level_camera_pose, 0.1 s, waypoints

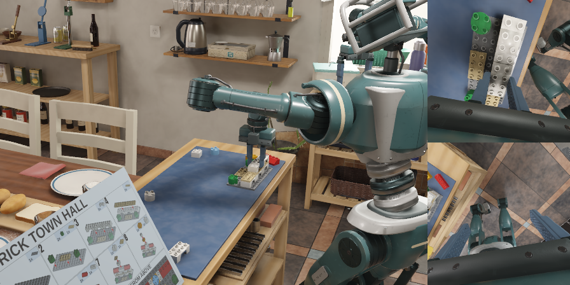R 492 405 1759, 0 100 0, 89 0 46, 110. L 154 656 1597, 0 100 0, 91 0 -40, 31. Base. Camera 722, 1 35 94, 100 -2 0
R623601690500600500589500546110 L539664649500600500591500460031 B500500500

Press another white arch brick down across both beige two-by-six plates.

L538666649501600500591499459000 B499500500
